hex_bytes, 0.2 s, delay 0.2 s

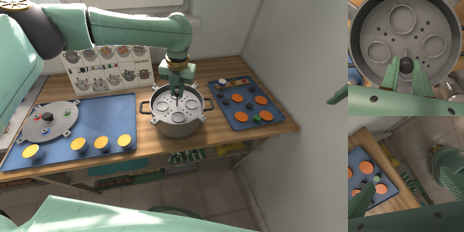R 442 287 201, -1 100 0, -13 0 -99, 110. L 12 371 375, 1 100 0, 96 -1 -27, 21. Base. Head 8 54. Camera 1316, 0 81 59, 100 0 0

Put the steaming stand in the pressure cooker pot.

8008008008008008000008047EA8EB800800800FFF800800800800800
